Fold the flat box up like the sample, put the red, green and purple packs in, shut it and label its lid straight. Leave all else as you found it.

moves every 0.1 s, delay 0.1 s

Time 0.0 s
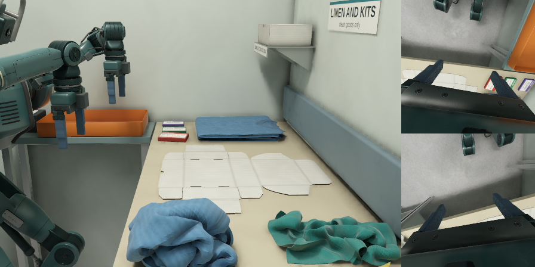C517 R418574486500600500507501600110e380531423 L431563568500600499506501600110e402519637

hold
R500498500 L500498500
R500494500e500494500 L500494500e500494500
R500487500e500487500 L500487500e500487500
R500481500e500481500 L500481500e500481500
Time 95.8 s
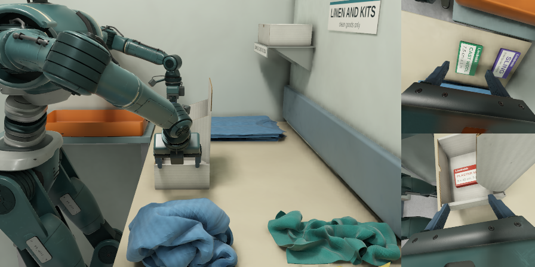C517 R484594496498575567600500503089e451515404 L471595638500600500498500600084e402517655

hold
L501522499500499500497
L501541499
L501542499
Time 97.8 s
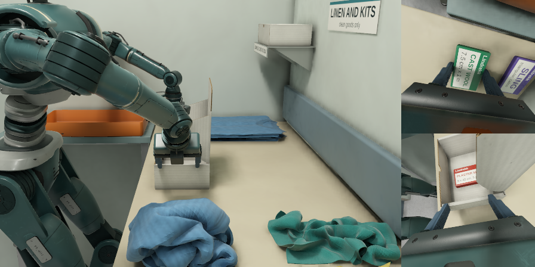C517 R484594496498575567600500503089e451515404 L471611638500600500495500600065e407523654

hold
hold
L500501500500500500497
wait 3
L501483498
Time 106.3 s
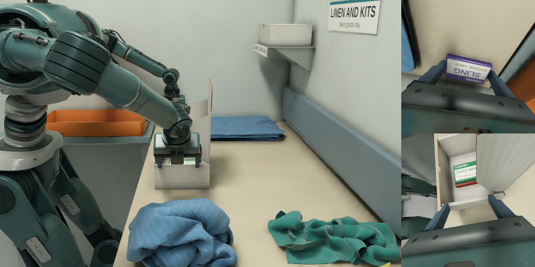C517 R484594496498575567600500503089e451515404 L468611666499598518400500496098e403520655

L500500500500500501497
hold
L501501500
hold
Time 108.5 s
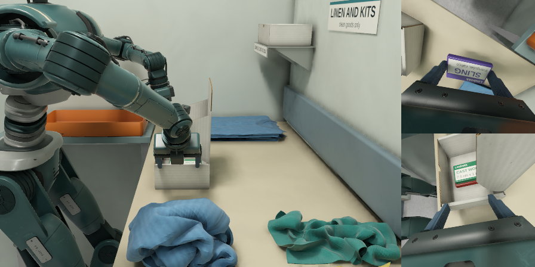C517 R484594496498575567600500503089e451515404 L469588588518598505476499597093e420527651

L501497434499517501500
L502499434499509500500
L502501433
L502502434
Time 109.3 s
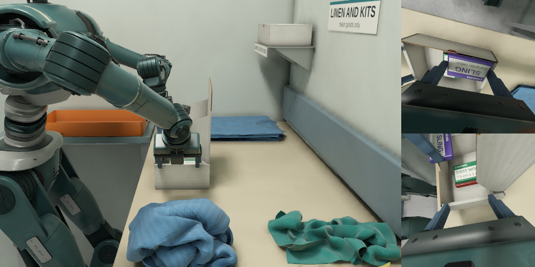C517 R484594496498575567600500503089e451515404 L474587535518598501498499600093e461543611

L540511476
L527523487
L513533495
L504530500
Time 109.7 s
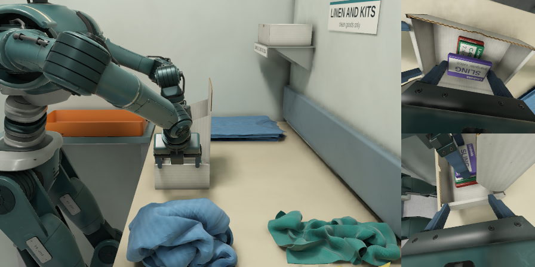C517 R484594496498575567600500503089e451515404 L487594526518598501498499600093e465544599

L502521501500500500516
L501510501
hold
hold
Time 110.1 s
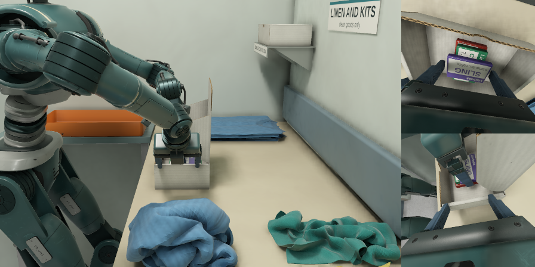C517 R484594496498575567600500503089e451515404 L487601526518598501498499600108e463548599

hold
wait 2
L498474500500501501500
L495448501500504501500e511474502
L492436501502513500500
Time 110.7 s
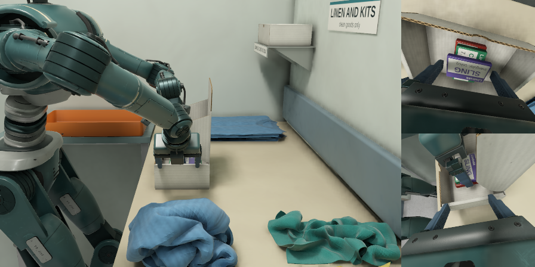C517 R484594496498575567600500503089e451515404 L487598526518598501498499600109e464547599

L491438501504523501500e514459501
L491438500505531501500e514449500
L493439500506534501461e511441502
L498445500506535502500e507444499
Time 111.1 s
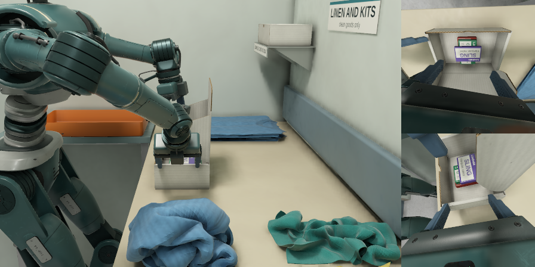C517 R484594496498575567600500503089e451515404 L483571526517598500527496596109e469529600

L506450500506536502500e502447501
L512454500506536502500e500459497
L518455500506536501500e498463497
L526464500506535501500e498469493
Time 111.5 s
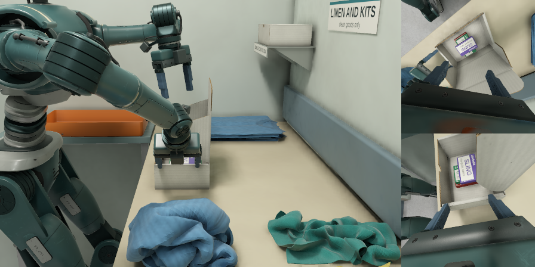C517 R484594496498575567600500503089e451515404 L484548526515599499571490569082e471507600

L538470501506534501500e499477490
L551481501505531501500e502490485
L559492501504528501500e504497481
L552503501503521500500
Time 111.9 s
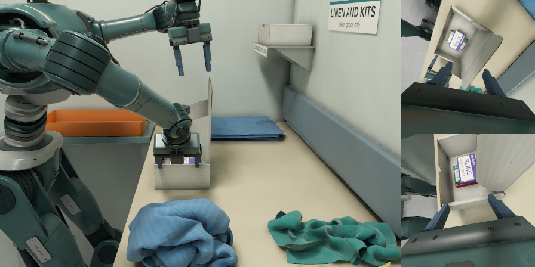C517 R484594496498575567600500503089e451515404 L499535526513599500596488527070e471498596

L539508501503515500500
L523508500502509500500
L511505500
hold
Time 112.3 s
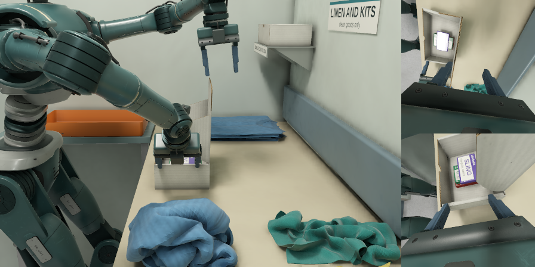C517 R484594496498575567600500503089e451515404 L515536527512599501599488503070e472499589

hold
hold
L501509499
L500516499
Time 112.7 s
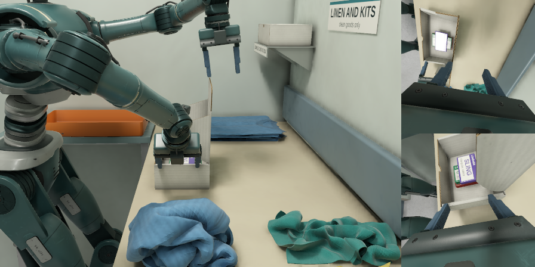C517 R484594496498575567600500503089e451515404 L516537527512599501599488503070e472499589

L498514500
L495507500
L488506500500500500500
L482508500
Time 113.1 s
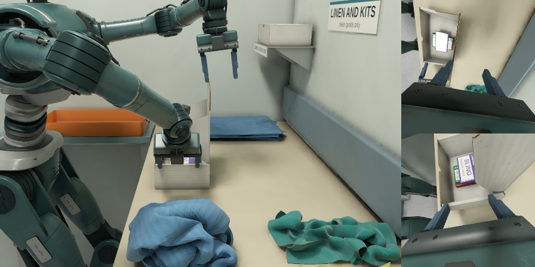C517 R484594496498575567600500503089e451515404 L514540527512599500599488503070e472501590

L476511500
L473515500e498504512
L475521500
L479528500
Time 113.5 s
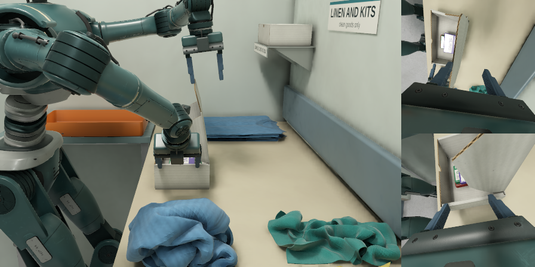C517 R484594496498575566600500503089e452515404 L503542526512599500599488502070e472502595

L486533501
L491532501
L493525500
L495522499
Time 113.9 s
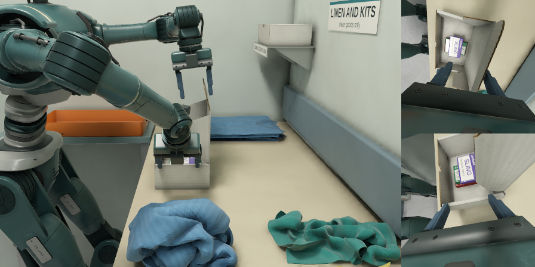C517 R484594496498575567600500503089e451515404 L496553526512599501599488503070e471507598

L498515499
L500508500
hold
hold
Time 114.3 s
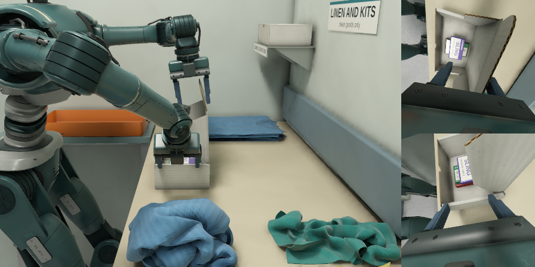C517 R484594496498575567600500503089e451515404 L495558526513599501599487502070e472510598

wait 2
L506478500
L513455500
L523447500
L530456500e500476486
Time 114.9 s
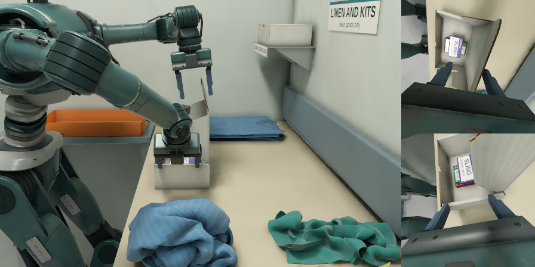C517 R484594496498575567600500503089e451515404 L498549526513599501599487503070e471506597

L534475500e500484487
L531492500e501493488
L520502500
L510502500
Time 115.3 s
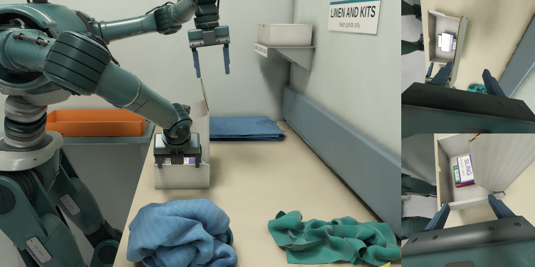C517 R484594496498575567600500503089e451515404 L510537526512599500599488502070e472499592

hold
hold
hold
L498509500
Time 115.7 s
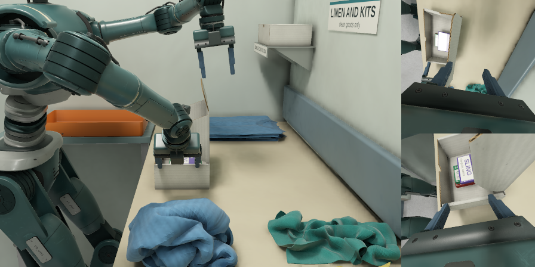C517 R484594496498575567600500503089e451515404 L512537526512599501599488502070e472499591

L496516500
L495515500
L494508500
L485509500
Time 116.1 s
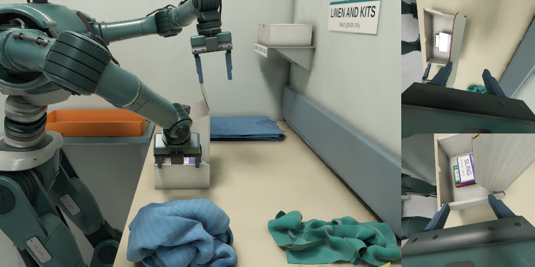C517 R484594496498575567600500503089e451515404 L510541526512599500599488502070e472501592

L477512499
L475517499
L478521500
L483525500
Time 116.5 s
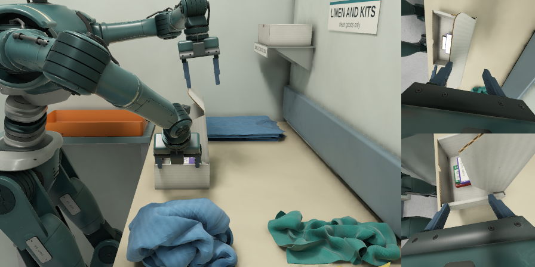C517 R484594496498575566600500503089e451515404 L501545526512599500599488502070e472504596

L489527500
L493528500
L497525500e500508502
L499518500
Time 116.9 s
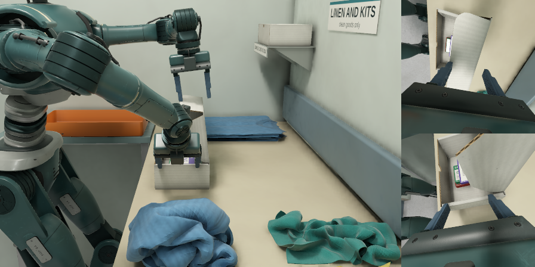C517 R484594496498575567600500503089e451515404 L495555526512599501599488502070e472509598

L500509500
L501504500
hold
hold
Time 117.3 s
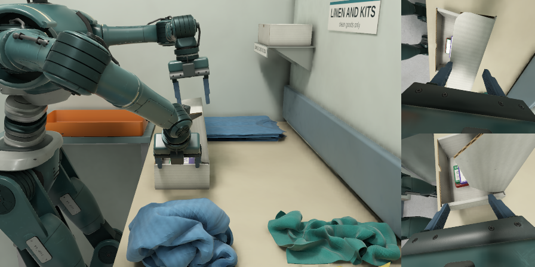C517 R484594496498575567600500503089e451515404 L495558526512599501599488503070e472510598

hold
L500510499500500501500
L497517499500500502492
L493521499
L490520499500500500486
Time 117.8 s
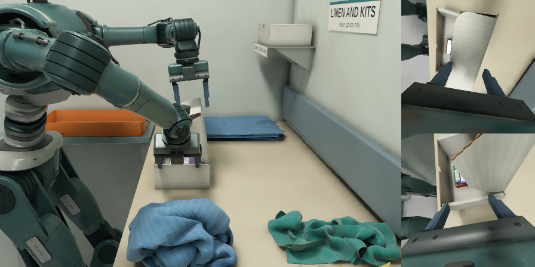C517 R484594496498575566600500503089e451515404 L494561526511599501599489502067e472512598

L487519499500500498500
L486519500499500495493
L485520500500500493500
L485521500501500491497
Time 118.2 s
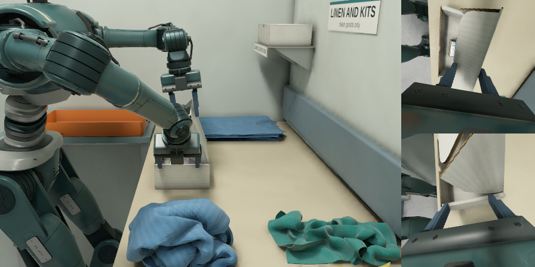C517 R484594496498575567600500503089e451515404 L489568525514599500599486502048e471515600

L485522500500500490500
L486523500500500490500
L489523500500500491500
L491524500500500492500
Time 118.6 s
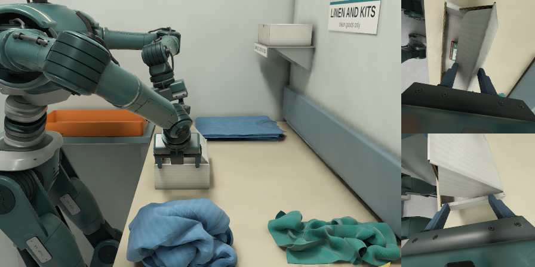C517 R484594496498575567600500503089e451515404 L482576525528596501596472502046e471519600

L494523500500500493500
L497520500500500495503
L498516500500500496500
L497514500500500498517
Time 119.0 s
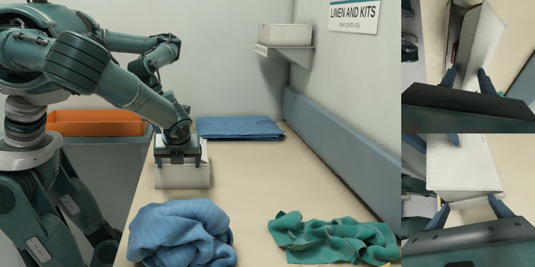C517 R484594496498575567600500503089e451515404 L479584525539592501592461502047e471523598

L494513500500500502500e500504498
L492512500500500506518
L490512500500500511500
L490511500500500514517
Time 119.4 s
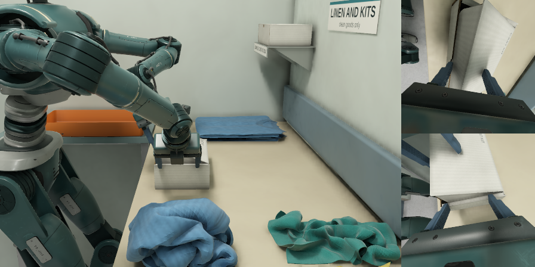C517 R484594496498575567600500503089e451515404 L476589525538593501593462502073e471526597

L489510500500500517500
L491508500500500518509
L493507500499500519500
L495505500499500517500
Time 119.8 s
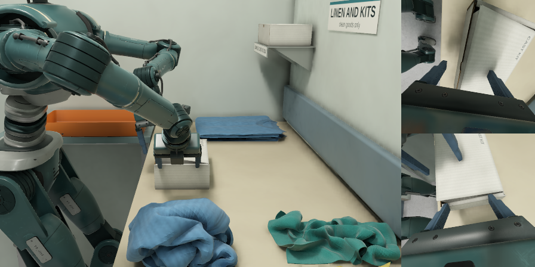C517 R484594496498575567600500503089e451515404 L471593525517599501599483502096e470528599

L498505500500500511500
L500506500
hold
R499506498 L500502500
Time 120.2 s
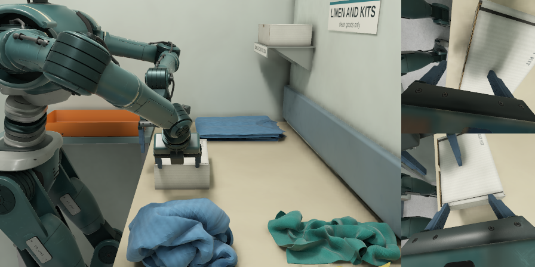C517 R484594496498575567600500503089e451515404 L470594525501600500600499502096e469530600

R495486488 L500489501
R491463476498499501500e472480479 L500474503e500495502
R487447467e457479472 L500465507e501479509
R484448463e449489472 L499466511
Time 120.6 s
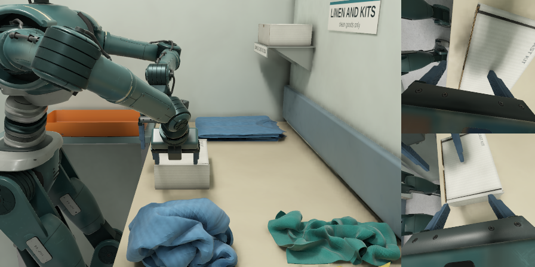C517 R482587491497576565600501503089e446511400 L470589526500600500600500502096e470529600

R485455465e451496477 L500474511
R487462470 L500482508
R491476482 L501490505
R496489492
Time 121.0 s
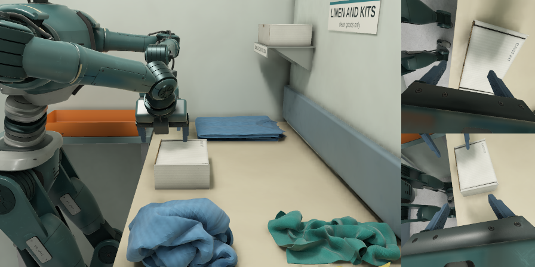C517 R476568477498576565600500503089e426508390 L470578530500600500600500502096e469520605

R499497498
L500500500
hold
L500500500
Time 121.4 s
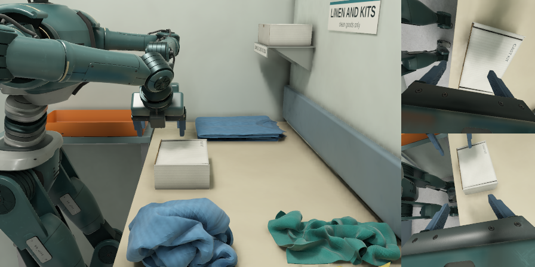C517 R475565475497576565600501504089e423509389 L470577530500600500600500502096e469520605

hold
hold
hold
R499500500
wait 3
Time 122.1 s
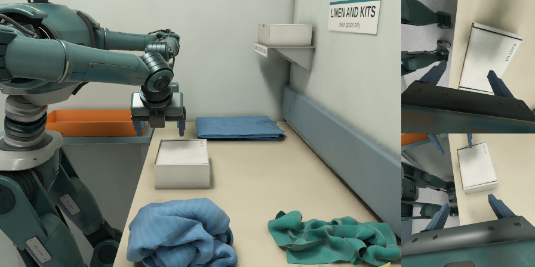C517 R475565475497576565600501504089e423509389 L470576530500600500600500502096e469520605

B498500502
B494500509
B487501519
B480501530
B472501540
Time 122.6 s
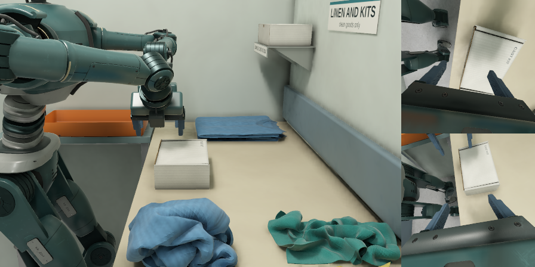C517 R474565477495576565600501506089e424509390 L468577532500600500600500505096e464520607

B467500549
B461500557
B457500564
B452500570
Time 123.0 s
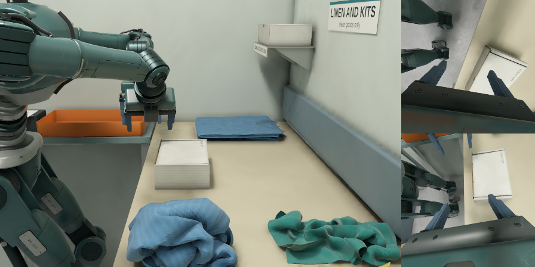C517 R465565489486576564598501520089e428509396 L452577543500600500598500519096e438520616

B449499576
B446499579
B445498582
B445499582
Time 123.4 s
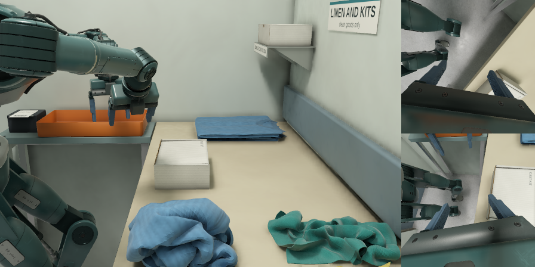C517 R449565505473576559591501541089e433509406 L424577555500600500592500540096e395520624

B445499583
B445499581
B447499578
B450499573
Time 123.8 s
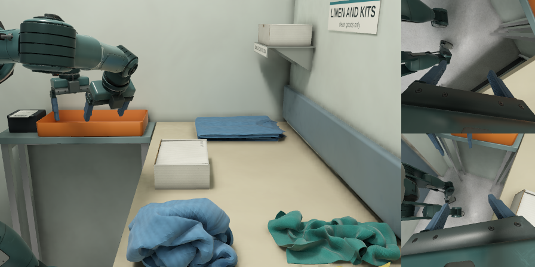C517 R427565518459576551579501562089e436509418 L391577560500600500580500561096e346520620

B454499569
B458500562
B464500555
B470500545
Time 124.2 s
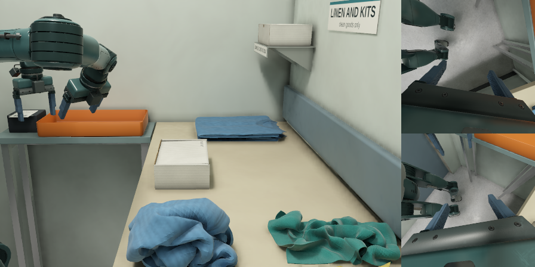C517 R407565525450576542565501576089e436509428 L363576558500600500566500575096e307520608

B475500537
B482501527
B489501516
hold
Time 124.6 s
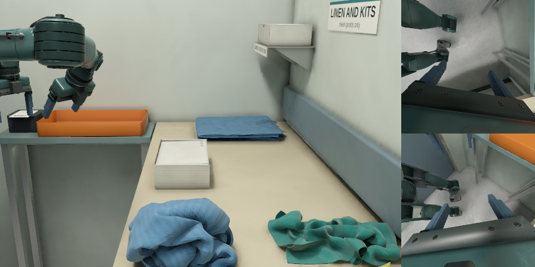C517 R395565526446576536556501583089e435509434 L348576555500600500557499582096e287520598

hold
L499499503502499500474 B500500500
L491496517510493497500
L482491531519486494500
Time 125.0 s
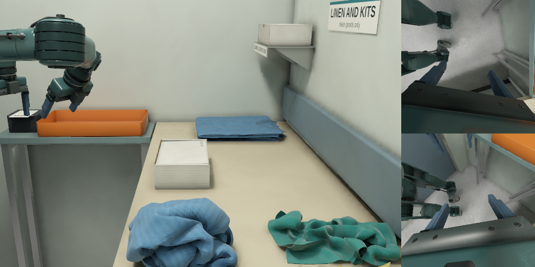C517 R394565527445576535555501584089e435509434 L347576555500600501555499583092e285520597

L478489539523483493500
L477488541524482493500
L477487541525482493500
L476486541525482493500e488479501
